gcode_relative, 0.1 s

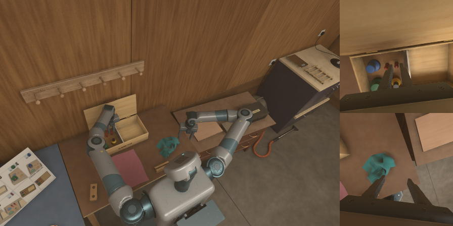R 441 -377 154, 0 0 -100, -52 -85 0, 80. L 780 81 90, 0 0 -100, 0 -100 0, 25. Base. Camera -151 355 1537, 47 -42 -77, -51 -85 14

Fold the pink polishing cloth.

T1 G91 G1 X1.3 Y21.5 Z-5.3 A-0.1 B0.1 C-3.6 S39.8
T2 G91 G1 X-11.7 Y4.9 Z14.8 A0.0 B-0.1 C-2.6 S24.8
